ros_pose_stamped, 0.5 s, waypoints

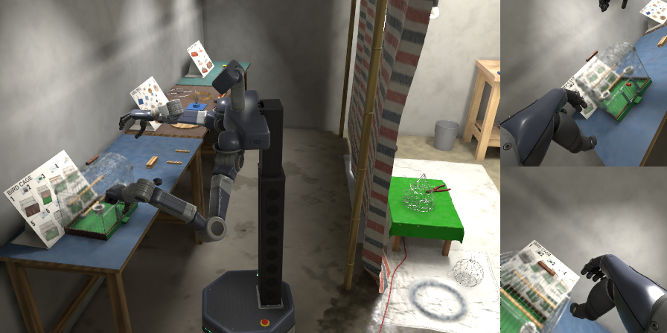R 519 -52 417, 58 -5 -82, 81 -7 58, 60, tips 15 9 124, 21 84 126, 4 84 126, -13 84 121, -27 87 109. L 520 319 261, 31 -28 -91, -67 61 -42, 57, tips 14 -11 124, 24 -83 125, 7 -82 125, -10 -41 66, -21 -39 60. Base. Camera 118 1823 1185, -7 -89 -46, -100 8 -1
right_pose: {position: {x: 0.5188, y: -0.0518, z: 0.4173}, orientation: {x: 0.701, y: 0.645, z: 0.206, w: 0.222}}
right_gripper: {position: 0.0602}
right_thumb: {thumb_x: 0.0148, thumb_y: 0.0088, thumb_z: 0.1242}
right_index: {index_x: 0.0213, index_y: 0.0841, index_z: 0.1256}
right_middle: {middle_x: 0.0037, middle_y: 0.0840, middle_z: 0.1257}
right_ring: {ring_x: -0.0128, ring_y: 0.0844, ring_z: 0.1215}
right_little: {little_x: -0.0274, little_y: 0.0868, little_z: 0.1092}
left_pose: {position: {x: 0.5205, y: 0.3191, z: 0.2605}, orientation: {x: -0.395, y: 0.894, z: -0.195, w: 0.086}}
left_gripper: {position: 0.0569}
left_thumb: {thumb_x: 0.0144, thumb_y: -0.0106, thumb_z: 0.1245}
left_index: {index_x: 0.0240, index_y: -0.0829, index_z: 0.1253}
left_middle: {middle_x: 0.0069, middle_y: -0.0822, middle_z: 0.1250}
left_ring: {ring_x: -0.0098, ring_y: -0.0407, ring_z: 0.0663}
left_little: {little_x: -0.0211, little_y: -0.0392, little_z: 0.0597}
base: {forward: 0.0000, left: 0.0000, turn_left: 0.000}

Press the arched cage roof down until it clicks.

right_pose: {position: {x: 0.5178, y: -0.0530, z: 0.4178}, orientation: {x: 0.700, y: 0.647, z: 0.205, w: 0.222}}
right_gripper: {position: 0.0601}
right_thumb: {thumb_x: 0.0149, thumb_y: 0.0089, thumb_z: 0.1243}
right_index: {index_x: 0.0213, index_y: 0.0838, index_z: 0.1255}
right_middle: {middle_x: 0.0037, middle_y: 0.0841, middle_z: 0.1257}
right_ring: {ring_x: -0.0128, ring_y: 0.0846, ring_z: 0.1215}
right_little: {little_x: -0.0273, little_y: 0.0873, little_z: 0.1091}
left_pose: {position: {x: 0.5208, y: 0.3195, z: 0.2603}, orientation: {x: -0.395, y: 0.894, z: -0.195, w: 0.086}}
left_gripper: {position: 0.0571}
left_thumb: {thumb_x: 0.0146, thumb_y: -0.0104, thumb_z: 0.1245}
left_index: {index_x: 0.0240, index_y: -0.0831, index_z: 0.1253}
left_middle: {middle_x: 0.0069, middle_y: -0.0827, middle_z: 0.1250}
left_ring: {ring_x: -0.0099, ring_y: -0.0407, ring_z: 0.0658}
left_little: {little_x: -0.0208, little_y: -0.0393, little_z: 0.0598}
base: {forward: -0.0001, left: 0.0001, turn_left: 0.000}
